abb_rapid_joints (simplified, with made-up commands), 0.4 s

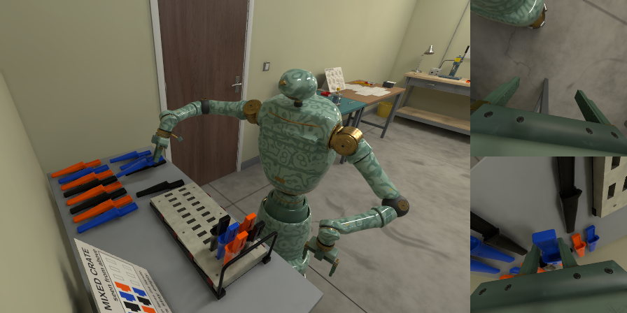R joints 63 80 -50 97 -127 79 -161, 546 -506 891, 44 -2 -90, 39 90 17, 35. L joints 9 55 -32 115 70 -94 68, 339 326 627, 0 0 -100, 0 100 0, 110. Torso joints 230. Base. Camera 1101 440 1515, -68 -54 -49, -64 76 6
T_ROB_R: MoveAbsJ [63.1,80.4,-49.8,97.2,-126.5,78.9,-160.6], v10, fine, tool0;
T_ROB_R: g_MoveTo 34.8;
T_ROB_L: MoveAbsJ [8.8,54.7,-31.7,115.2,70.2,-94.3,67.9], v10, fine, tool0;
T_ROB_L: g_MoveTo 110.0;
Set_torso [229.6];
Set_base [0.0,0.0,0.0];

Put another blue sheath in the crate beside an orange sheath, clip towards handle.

T_ROB_R: MoveAbsJ [76.5,64.3,-52.2,92.9,-138.0,101.6,-151.6], v300, fine, tool0;
T_ROB_R: g_MoveTo 24.9;
T_ROB_L: MoveAbsJ [8.8,54.7,-31.7,115.2,70.2,-94.2,67.8], v10, fine, tool0;
Set_base [0.0,0.2,0.0];
